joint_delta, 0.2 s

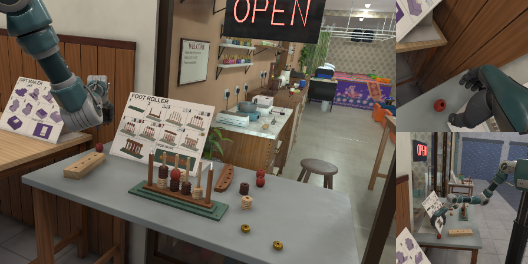R joints 7 26 10 88 20 -63 6, 539 -396 127, 0 -1 -100, 96 -27 1, 62, tips 14 8 125, 22 85 126, 4 86 125, -13 86 122, -27 87 110. Torso joints 884. Base. Camera -784 -303 504, 88 -38 -28, -37 -93 9

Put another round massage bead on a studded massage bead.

R495484492435494575485500t500501500i500500500m500500500r500500500l500503499 B500500500
